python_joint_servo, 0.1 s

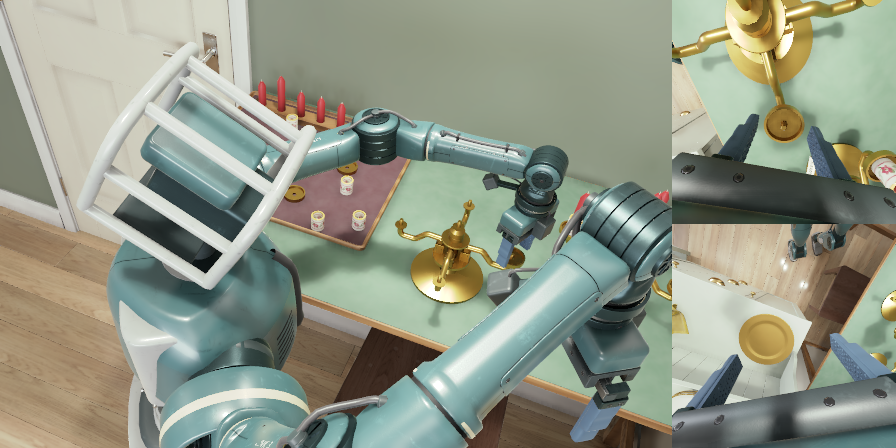R joints -13 144 42 74 -39 115 -156, 372 -305 473, 0 0 -100, 0 100 0, 110. L joints 93 17 -86 54 89 -97 -24, 599 143 128, -2 2 -100, 87 49 -1, 61. Torso joints 466. Base. Camera 58 -603 1040, 17 68 -71, 98 -20 4
right.servo_j([-0.232, 2.518, 0.740, 1.286, -0.688, 2.012, -2.730])
right.gripper.move(0.110)
left.servo_j([1.623, 0.305, -1.499, 0.948, 1.556, -1.692, -0.413])
left.gripper.move(0.061)
torso.move(0.466)
base.move(0.000, 0.000, 0.000)

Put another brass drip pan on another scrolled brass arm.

right.servo_j([-0.231, 2.517, 0.740, 1.289, -0.688, 2.011, -2.729])
left.servo_j([1.686, 0.304, -1.476, 0.932, 1.580, -1.756, -0.436])
